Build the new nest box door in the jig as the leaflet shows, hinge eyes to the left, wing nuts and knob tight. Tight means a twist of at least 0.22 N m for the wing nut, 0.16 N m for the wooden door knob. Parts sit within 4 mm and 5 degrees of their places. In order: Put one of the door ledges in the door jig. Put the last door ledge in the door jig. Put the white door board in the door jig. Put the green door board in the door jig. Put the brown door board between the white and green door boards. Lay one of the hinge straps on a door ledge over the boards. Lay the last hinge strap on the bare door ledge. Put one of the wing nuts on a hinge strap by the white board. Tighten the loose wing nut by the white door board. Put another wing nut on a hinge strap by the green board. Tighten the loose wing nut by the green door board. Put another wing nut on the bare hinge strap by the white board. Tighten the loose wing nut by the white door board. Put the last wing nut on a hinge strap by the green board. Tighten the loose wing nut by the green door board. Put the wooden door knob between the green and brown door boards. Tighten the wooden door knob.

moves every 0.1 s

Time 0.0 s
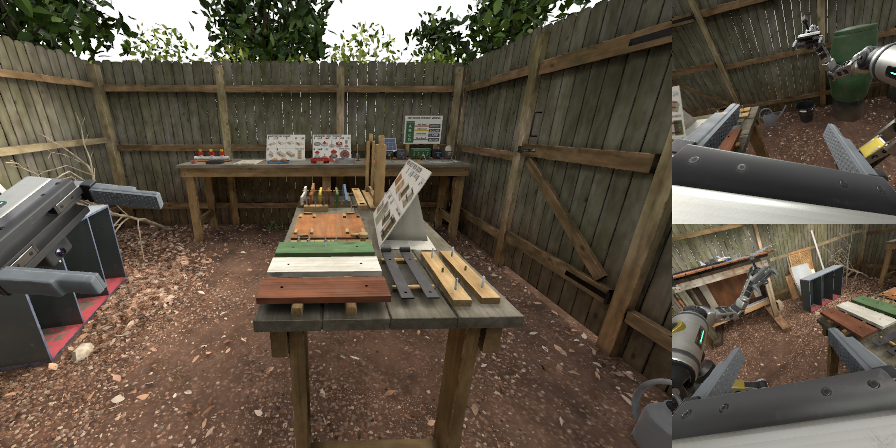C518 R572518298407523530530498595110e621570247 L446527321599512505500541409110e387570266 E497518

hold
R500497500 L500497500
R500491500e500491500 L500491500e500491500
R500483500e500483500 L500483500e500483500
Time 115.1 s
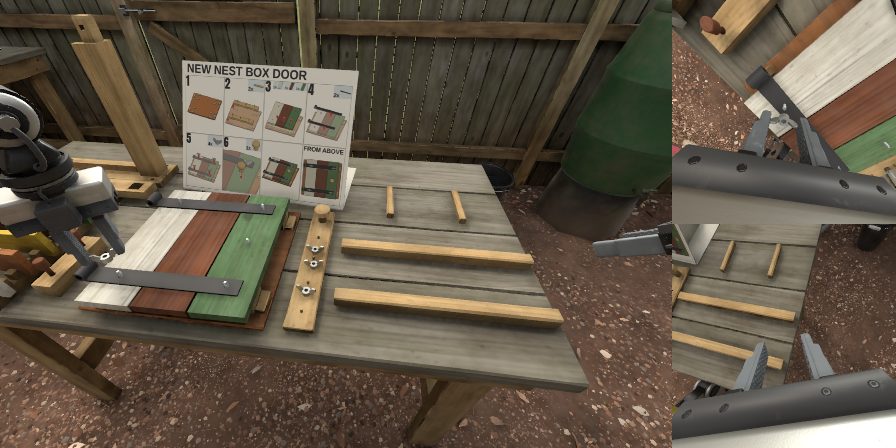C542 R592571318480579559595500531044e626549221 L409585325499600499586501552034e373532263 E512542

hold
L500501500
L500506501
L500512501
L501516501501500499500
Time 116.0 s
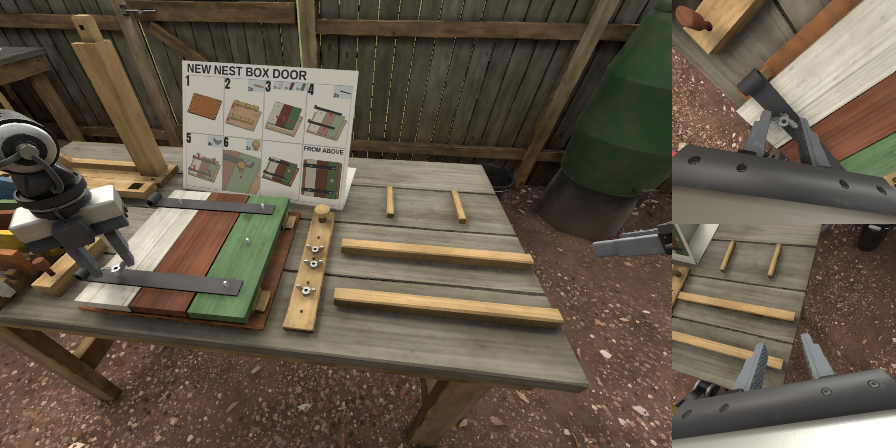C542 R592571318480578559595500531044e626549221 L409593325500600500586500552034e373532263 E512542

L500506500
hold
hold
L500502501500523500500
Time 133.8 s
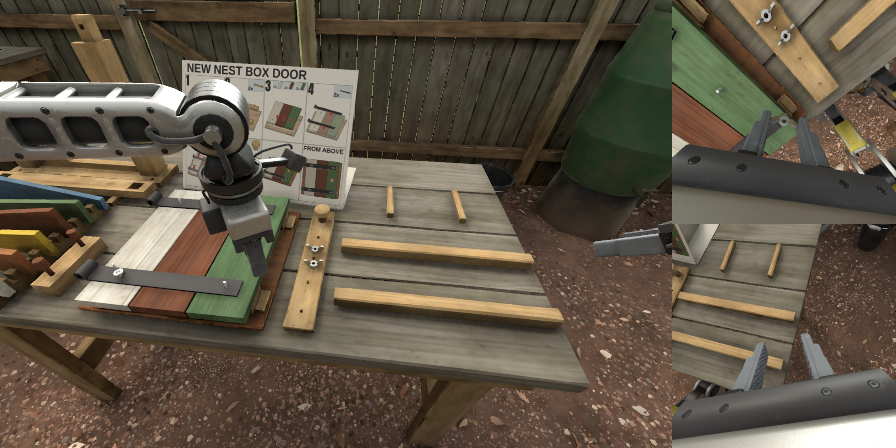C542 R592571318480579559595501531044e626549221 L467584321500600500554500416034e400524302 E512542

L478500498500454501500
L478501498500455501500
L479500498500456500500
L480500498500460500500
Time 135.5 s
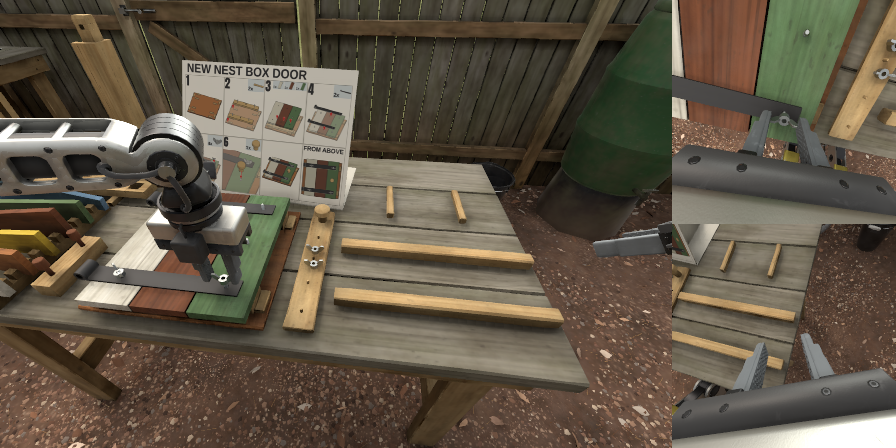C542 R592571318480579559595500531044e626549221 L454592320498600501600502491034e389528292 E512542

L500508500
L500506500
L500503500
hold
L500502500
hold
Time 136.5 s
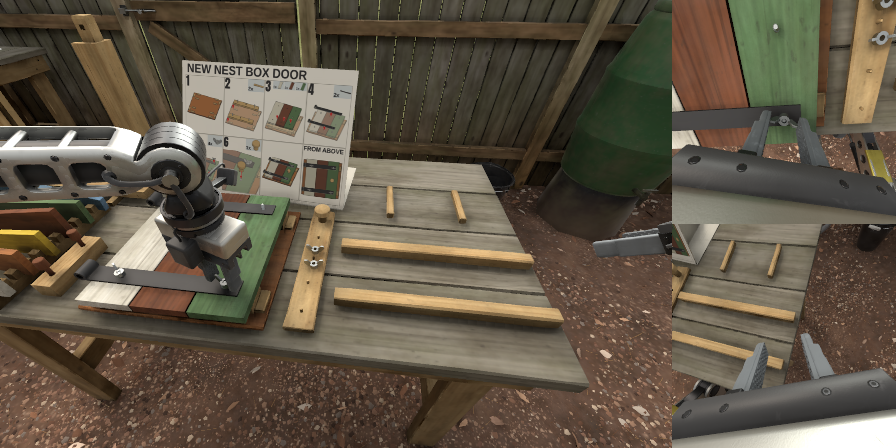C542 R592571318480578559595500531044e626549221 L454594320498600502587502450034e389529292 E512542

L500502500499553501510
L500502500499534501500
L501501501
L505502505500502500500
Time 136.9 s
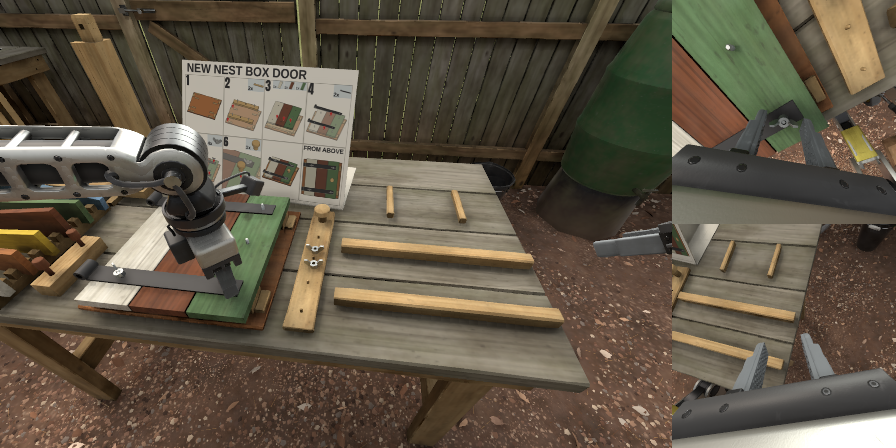C542 R592571318480579559595500531044e626549221 L455594320498600501560502420044e390529293 E512542

L510505507
L513505504
L514502498
L511500495
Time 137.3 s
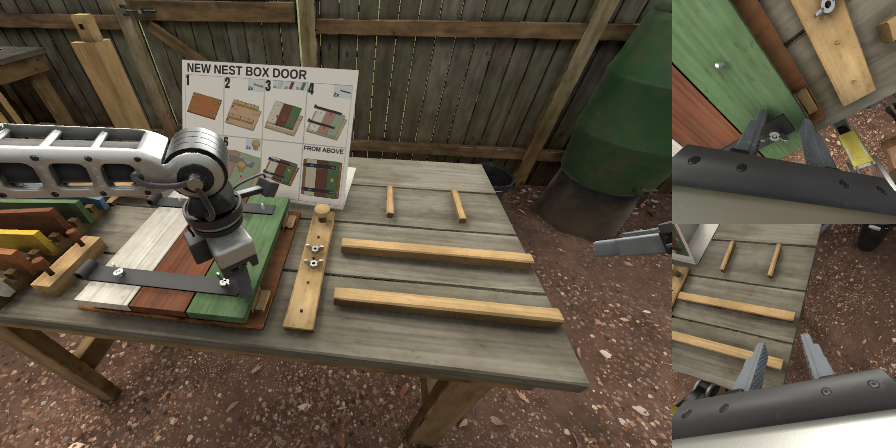C542 R592571318480579559595500531044e626549221 L460596321498600501560502420044e394529297 E512542

L509500492
L509500488
L510500484
L505500484
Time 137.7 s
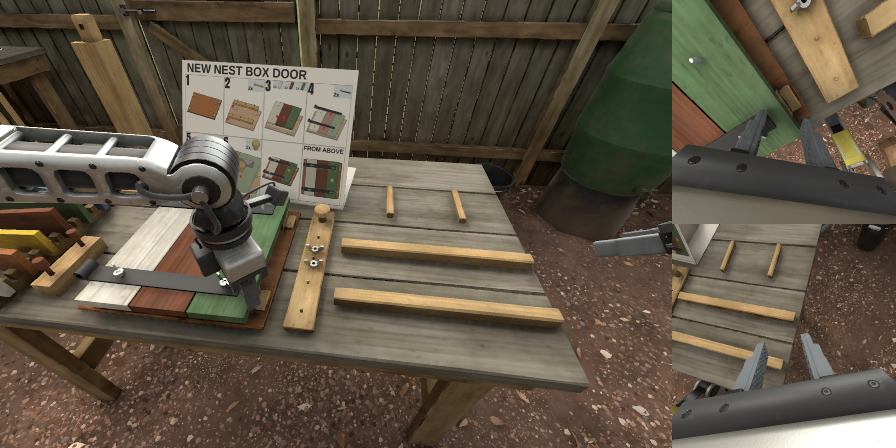C542 R592571318480579559595500531044e626549221 L464596315498600502560503420044e396529299 E512542

L497500485
L487500485
L480500484
L479500489
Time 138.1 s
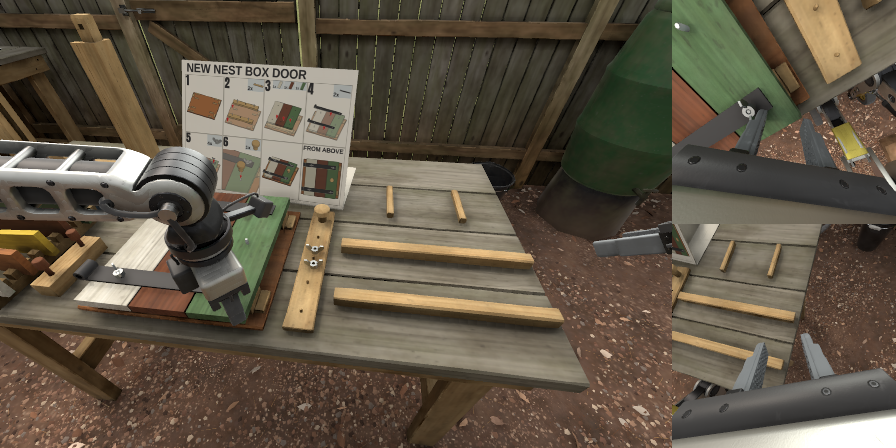C542 R592571318480578559595501531044e626549221 L458596309498600502560502420044e391530294 E512542

L483500499
L486500510
L488500516
L494500518e501496501
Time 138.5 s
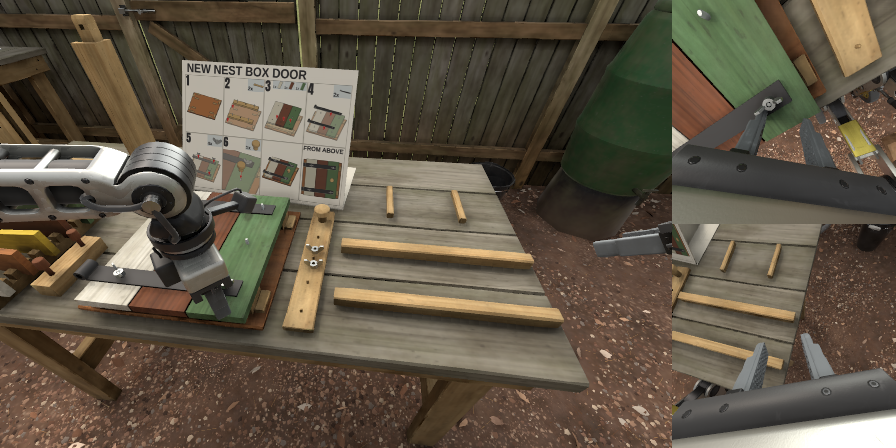C542 R592571318480578559595500531044e626549221 L453596313498600501560502420044e387530289 E512542

L503500517
L514500516
L521500515
L521500509
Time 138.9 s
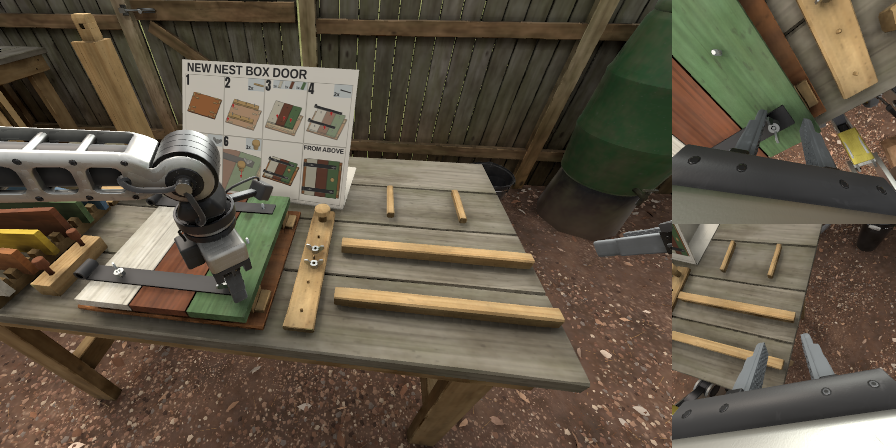C542 R592570318480579559595500531044e626549221 L459596319498600501560502420045e392529295 E512542

L516500500
L513500490
L511500483
L504500482
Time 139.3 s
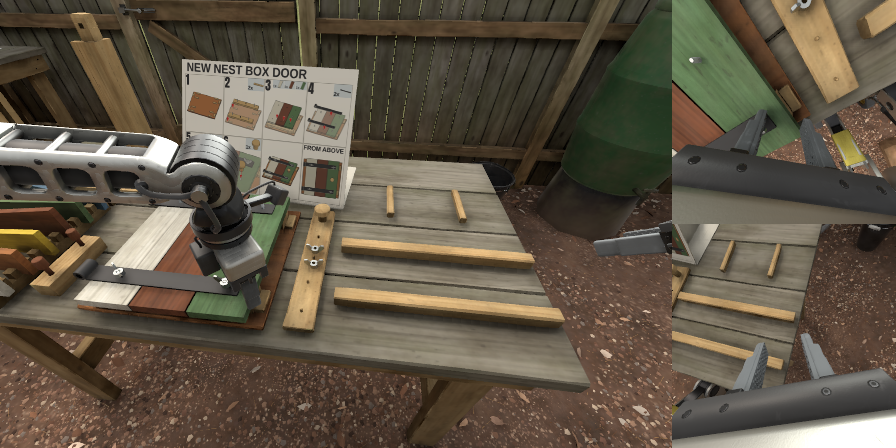C542 R592570318480579559595500531044e626549221 L464596315498600502560503420045e396529299 E512542

L496501484
L486501484
L479500485
L479500491
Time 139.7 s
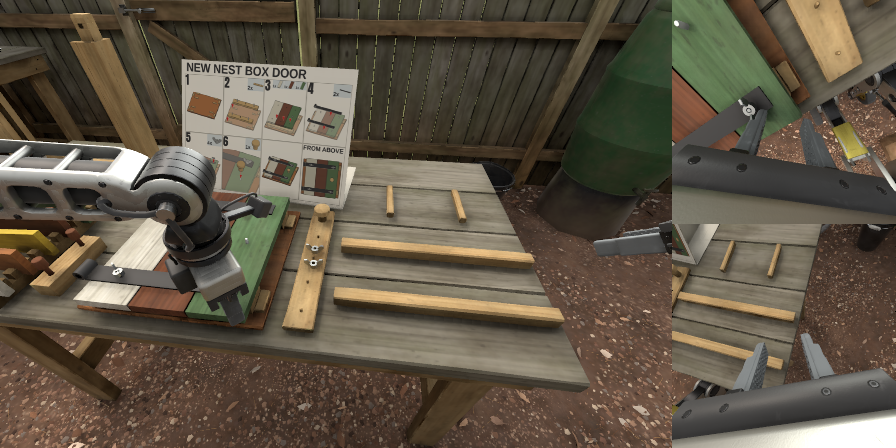C542 R592570318480578559595501531044e626549222 L458596309498600502560502420044e390529294 E512542

L483500500
L487500510
L489500516
L492500513
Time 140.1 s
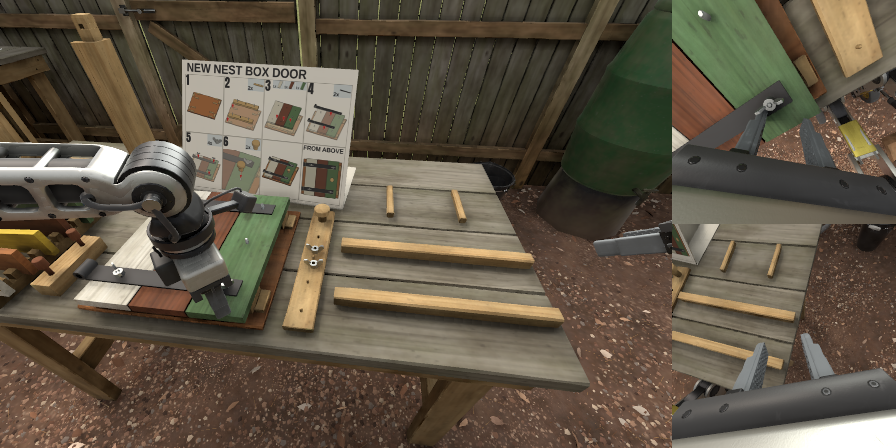C542 R592570318480578559595501531044e626549221 L453596313498600501560502420044e387530289 E512542

hold
hold
hold
L504499506
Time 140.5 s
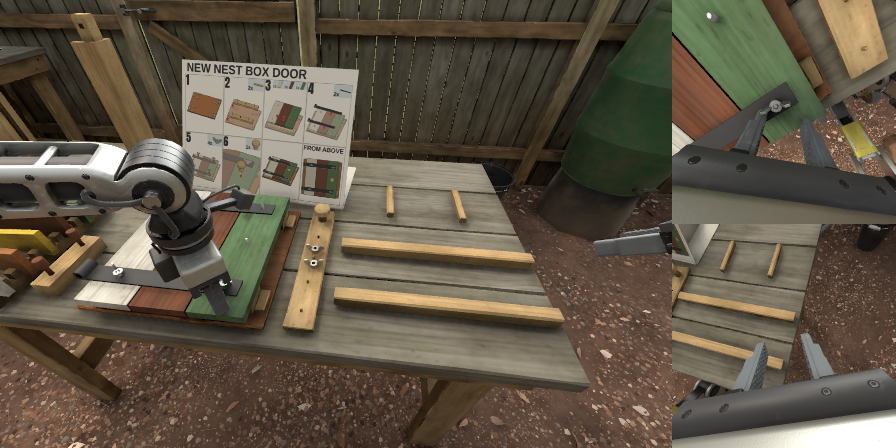C542 R592570318480579559595500531044e626549221 L452596314498600501560502420044e386530289 E512542

L509499511e509495511
L516500515
L521500514
L521500508
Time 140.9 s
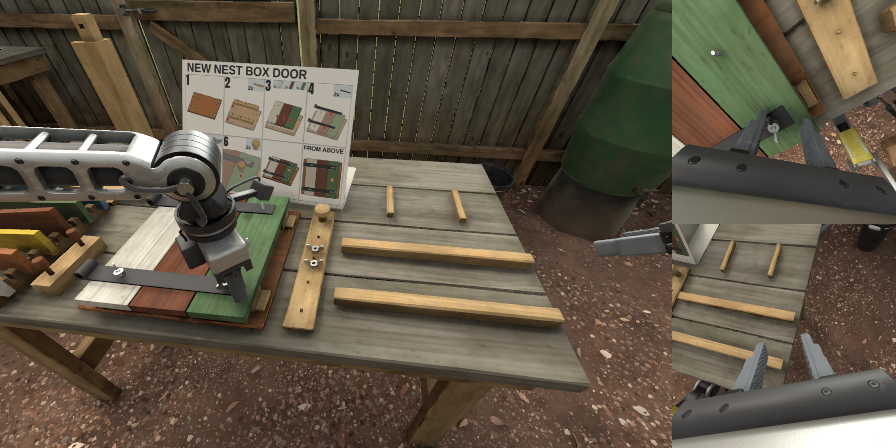C542 R592571318480579559595500531044e626549221 L459596319498600501560502420045e392528295 E512542

L516500499
L512500489
L510500483
L504501482
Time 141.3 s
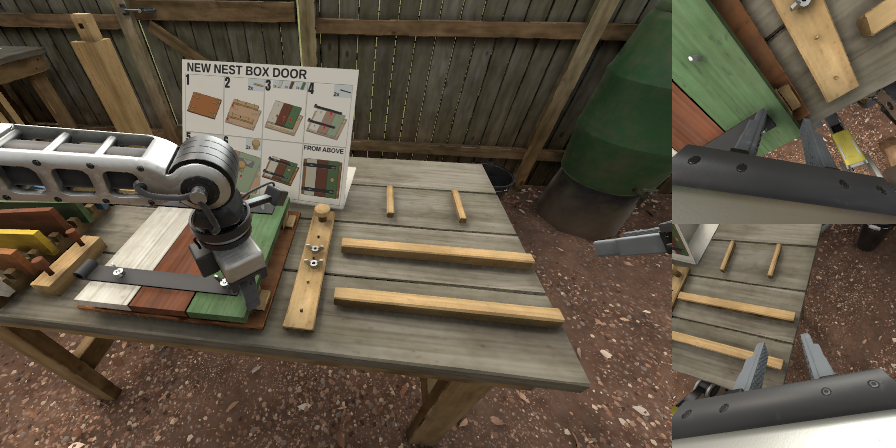C542 R592571318480579559595500531044e626549221 L464596315498600502560503420045e396528299 E512542

L495501484
L484500485
L479500486
L479500492
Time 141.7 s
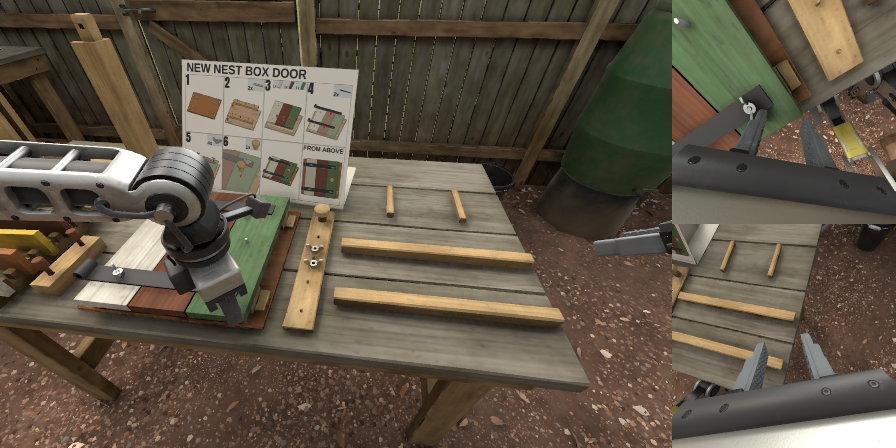C542 R592570318480578559595501531044e626549222 L458596309498600502560502420044e390529293 E512542

L484500503
L488500512
L490499517
L497499518
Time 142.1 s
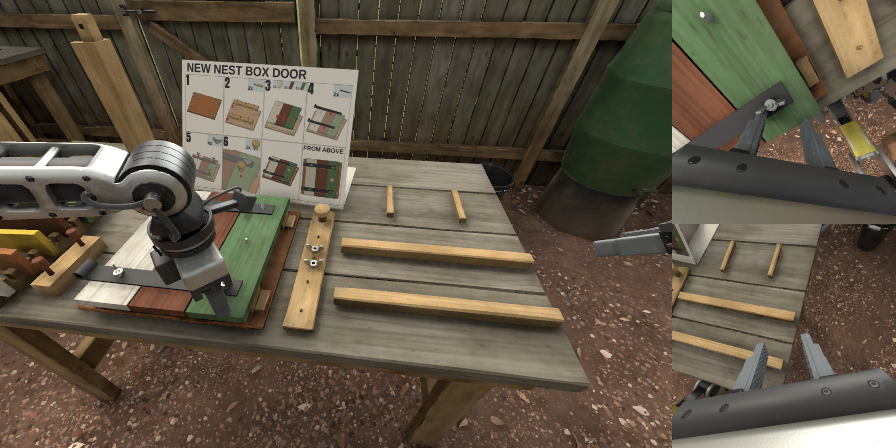C542 R592571318480578559595500531044e626549221 L453596314498600501560502420044e387530289 E512542

L507500517
L517500515e516495518
Re500498500 L521500513
L520500506
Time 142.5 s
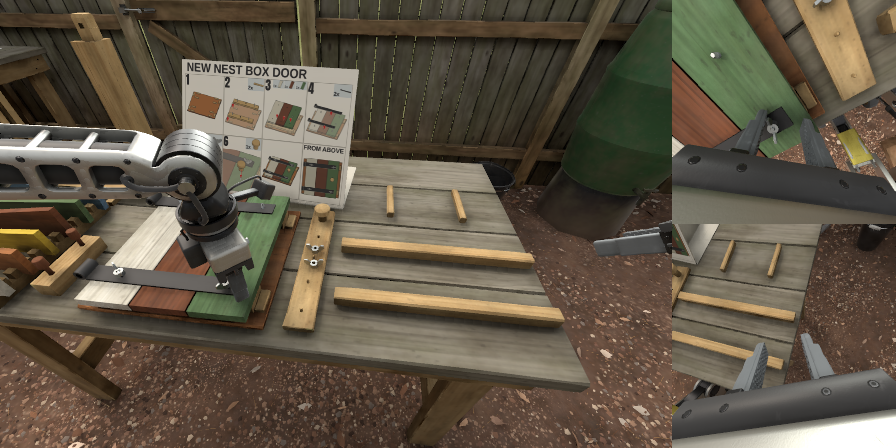C542 R592571318480579559595500531044e626550221 L460596319498600501560502420045e392528295 E512542

L515500496
L512500488
L509500484
L501500482
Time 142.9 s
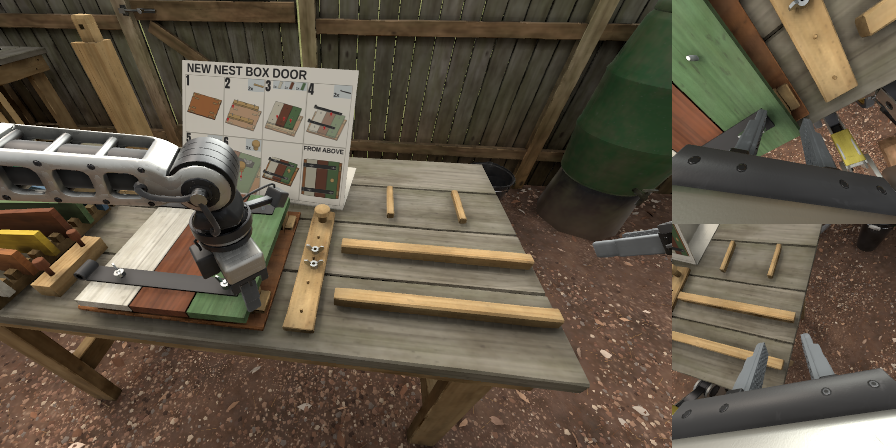C542 R592571318480579559595501531044e626549221 L464596314498600502560502420045e396528299 E512542

L491500483
L483500485
L480500488
L481500496
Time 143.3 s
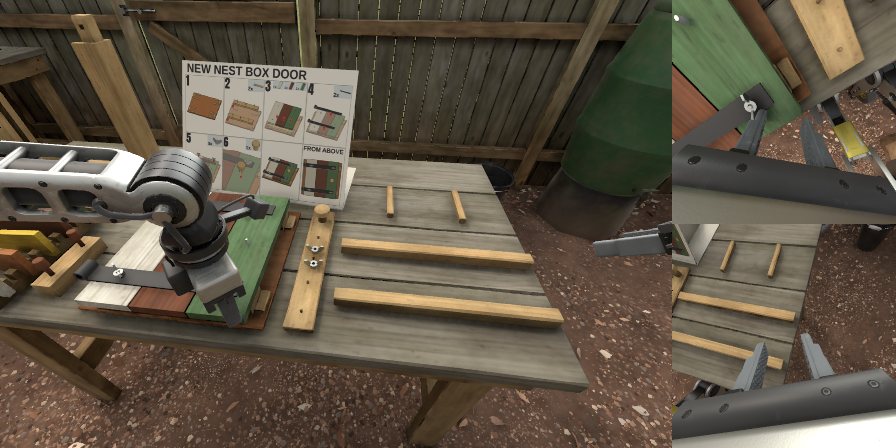C542 R592571318480578559595501531044e626549221 L457596309498600502560502420044e390529293 E512542

L484500506
L488500513
L492500517
L501500518
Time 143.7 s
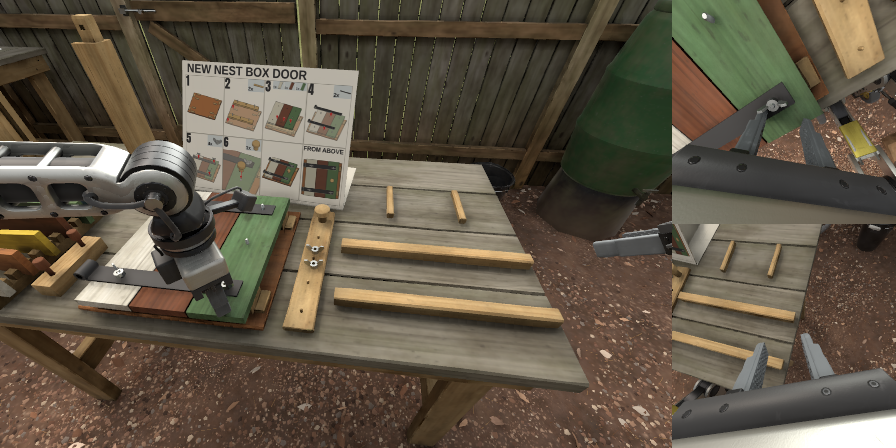C542 R592571318480578559595500531044e626549221 L453596314498600501560502420044e387529290 E512542

L509500518
L507499514
L500499511
L497500506
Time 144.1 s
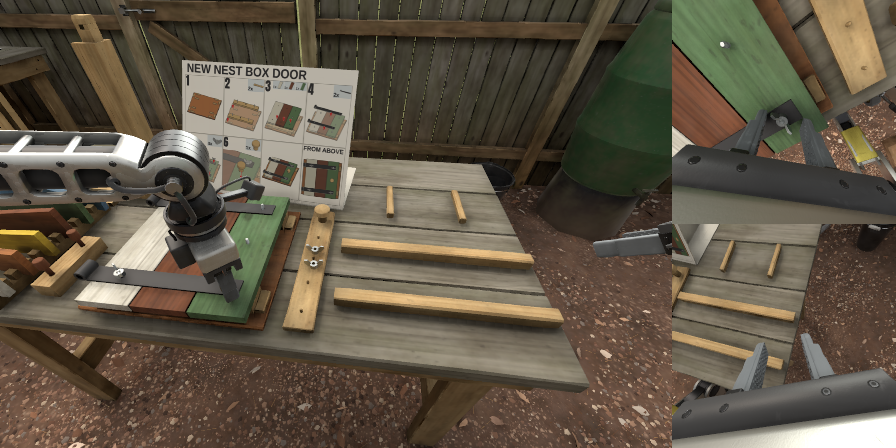C542 R592571318480579559595500531044e626549221 L454596320498600501560502420044e389529293 E512542

hold
hold
L500500500500500500460
L500500500500500500460
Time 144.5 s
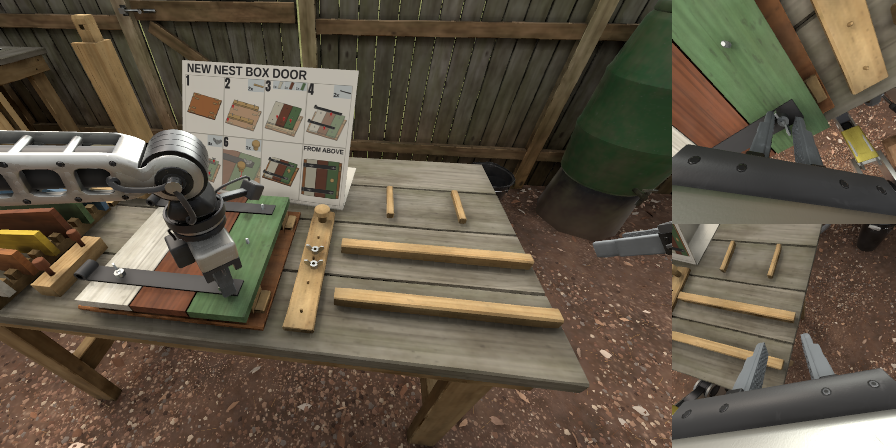C542 R592571318480579559595500531044e626549221 L454596320498600501560502420013e389529293 E512542

L500500501501500500476
hold
hold
hold
L500500500500520500500
